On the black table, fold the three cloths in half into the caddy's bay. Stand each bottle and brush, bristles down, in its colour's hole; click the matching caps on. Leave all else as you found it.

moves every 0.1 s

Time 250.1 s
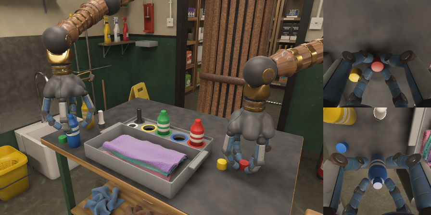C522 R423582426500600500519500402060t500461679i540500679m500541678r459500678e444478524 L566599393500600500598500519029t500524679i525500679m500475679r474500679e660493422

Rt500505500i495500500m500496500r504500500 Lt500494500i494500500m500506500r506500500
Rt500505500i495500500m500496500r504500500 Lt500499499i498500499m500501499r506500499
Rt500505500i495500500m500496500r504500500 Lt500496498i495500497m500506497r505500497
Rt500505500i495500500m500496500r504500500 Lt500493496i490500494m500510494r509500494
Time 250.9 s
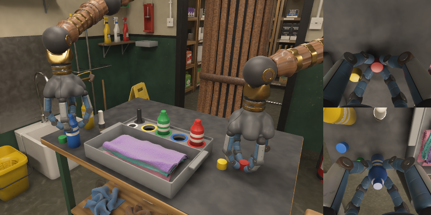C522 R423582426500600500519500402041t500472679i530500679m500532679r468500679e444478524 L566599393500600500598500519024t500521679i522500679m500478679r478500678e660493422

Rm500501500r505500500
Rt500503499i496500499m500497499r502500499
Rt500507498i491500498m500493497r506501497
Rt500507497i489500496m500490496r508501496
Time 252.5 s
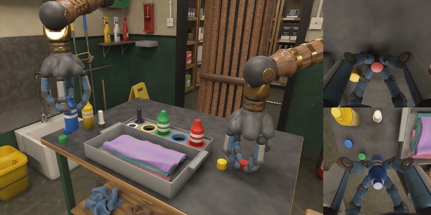C522 R425564425500600500519500402038t500472679i529500679m499530679r471500678e438470528 L566599393500600500598500519024t500521679i522500679m500478679r478500678e660493422

R531485492
R541494490e508501485
R546499488e510501483
R545498488e511501482
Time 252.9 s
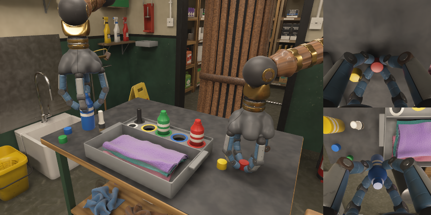C522 R443561420500600500519500402038t500473679i529500679m499530679r471500679e439470525 L566599393500600500598500519024t500521679i522500679m500478679r478500678e660493422

R545499488e514505481
R545499489e514503481
R545499489
R544498489
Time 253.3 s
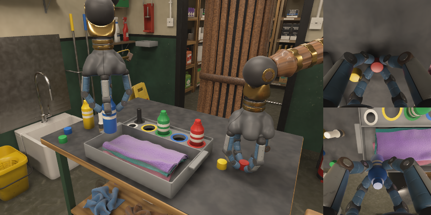C522 R463561415500600500519500402038t500473679i529500679m499530679r471500679e444471518 L566599393500600500598500519024t500521679i522500679m500478679r478500678e660493422

R545499489
R545499489e519502477
R545499489e520501476 Lm499511495r510501496
R545498488e521502477
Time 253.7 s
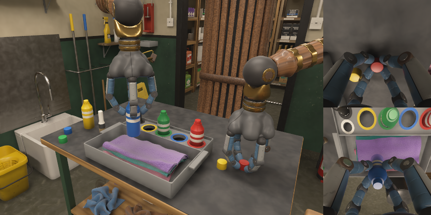C522 R482561409500600500519500402038t500473679i529500679m499530679r471500679e452472509 L566599393500600500598500519024t500521679i522500679m500478679r477500679e660493422

R545499489e523503476
R544499490e523502478
R543499494e521502481
R541499500
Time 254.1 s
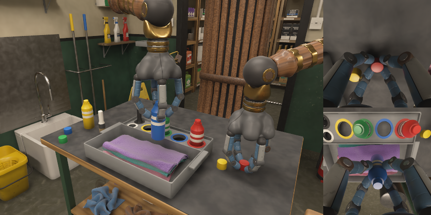C522 R502561405500600500519500402038t500473679i529500679m499530679r471500679e460472501 L566599393500600500598500519024t500521679i522500679m500478679r477500679e660493422

R533499513i486500493m500489495 Li489501495r511499495
R525500525
R520500531e493506509
R518501530
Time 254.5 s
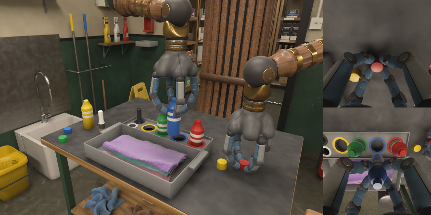C522 R513562415500600499519499402038t500473679i528501679m499530679r471500679e459475503 L566599393500600500598500519024t500521679i522500679m500478679r478500679e660493422

R516505525
R512509519
R506512511
R502513505
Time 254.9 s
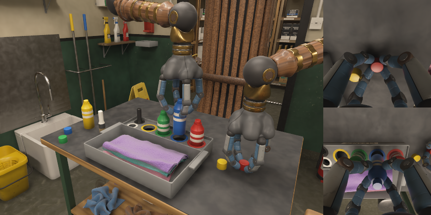C522 R518567422500600500519500402038t500473679i528501679m499530679r471500679e458479507 L566599393500600500598500519024t500521679i522500679m500478679r478500679e660493422

R500511503
R500507502
R499503501
hold
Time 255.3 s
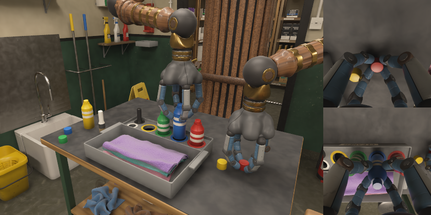C522 R518570422500600500519500402038t500473679i528501679m499530679r471500679e459481507 L566599393500600500598500519024t500521679i522500679m500478679r478500679e660493422

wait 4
Rt499508496i487499494m502489495r510501496
R499498502
hold
hold
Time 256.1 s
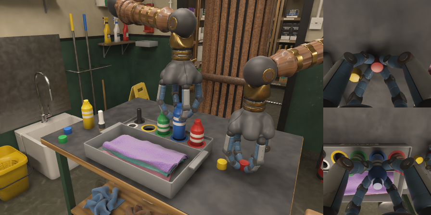C522 R517570422500600500519500402038t500473679i528501679m499530679r471500679e459481507 L566599393500600500598500519024t500521679i522500679m500478679r478500679e660493422

R500499502
hold
R500500501
R501501501
R501502501e503498496
R500503501
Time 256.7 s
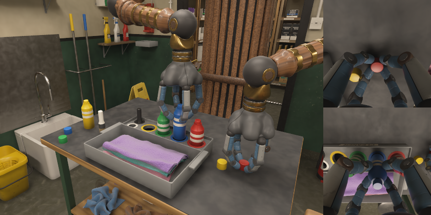C522 R518571422500600500519500402038t500473679i528501679m499530679r471500679e459481507 L566599393500600500598500519024t500521679i522500679m500478679r478500679e660493422

R500503501
R500505502
R500506502
R500508502
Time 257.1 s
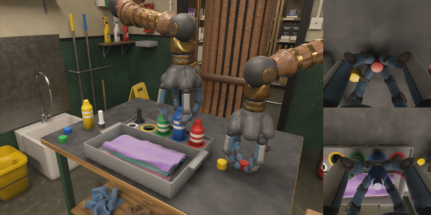C522 R518573422500600500519500402038t500473679i528501679m499530679r471500679e460482507 L566599393500600500598500519024t500521679i522500679m500478679r478500679e660493422

R500509501
R500509501
R500508502
R499508502
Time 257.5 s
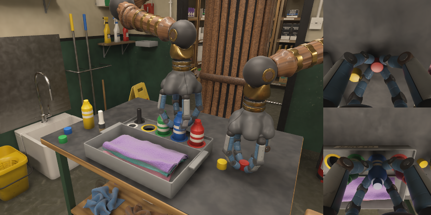C522 R518578422500600500519500402038t500473679i528501679m499530679r471500679e461484507 L566599393500600500598500519024t500521679i522500679m500478679r478500679e660493422

R499506501
R500504501
R500502501
hold
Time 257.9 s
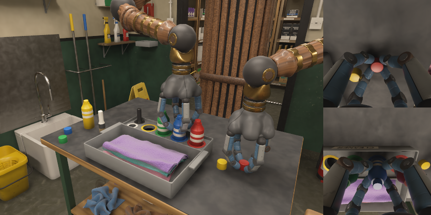C522 R518580422500600500519500402038t500473679i528500679m499530679r471500679e462485507 L566599393500600500598500519024t500521679i522500679m500478679r478500679e660493422

hold
Rt499506497i490499495m501492496r507500497
R500500502t500502499i496500499m500497499r502500499
Rt500499500i501500500m500501500r499500500
Rt500499500i501500500m500501500r499500500
Rt500498500i502500500m500502500r498500500 Lm500512494r511500494
Rt500498500i502500500m500502500r498500500
Rt500494500i506500500m500506500r494500500
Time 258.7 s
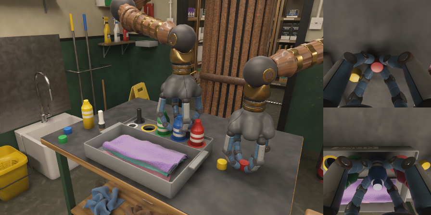C522 R518580422500600500519500402044t500470679i531501679m499533679r468500679e462486507 L566599393500600500598500519024t500521679i522500679m500478679r478500679e660493422

Rt500489500i511500500m501510500r490500500
Rt500490500m501508500
Rm501504500
Ri503499500
hold
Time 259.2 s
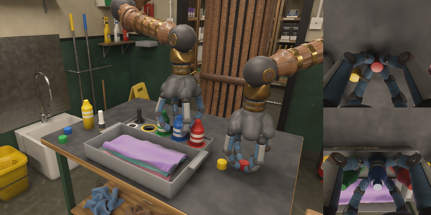C522 R518580422500600500519500402063t500459679i542500679m500542679r458500679e462486507 L566599393500600500598500519024t500521679i522500679m500478679r478500679e660493422

hold
hold
R500493501
R500485501e497491496
R499477501
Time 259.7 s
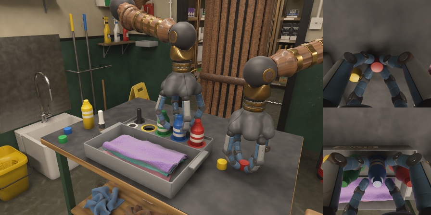C522 R518578422500600500519500402063t500459679i542500679m500542679r458500679e461484507 L566599393500600500598500519024t500521679i522500679m500478679r478500679e660493422

R499472502
R498470503
R495471504
R481479508e486488507
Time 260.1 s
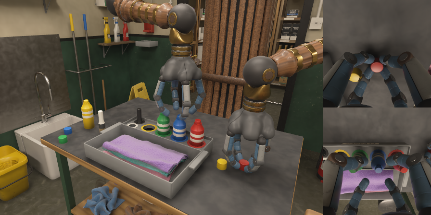C522 R517565422500600499519499402063t500459679i542500679m500542679r458500679e457479508 L566599393500600500598500519024t500521679i522500679m500478679r478500679e660493422

R467488514e480491516
R459495518e478496523
R457498518e479498525
R457500518e481498525
